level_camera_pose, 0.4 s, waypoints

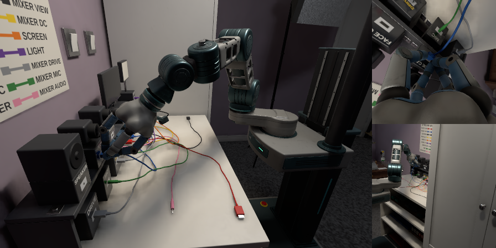R -194 261 422, -65 75 -11, 11 -6 -99, 27, tips 0 -32 158, 8 0 156, 0 14 160, -9 0 156. Base. Camera 430, 0 40 92, 100 -1 0
R452565355435575489511494401027t500500500i500500500m500500500r500500500 B500500500

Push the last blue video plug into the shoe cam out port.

R459561355436576486513493401012t500499500i498500499m500496498r503500498
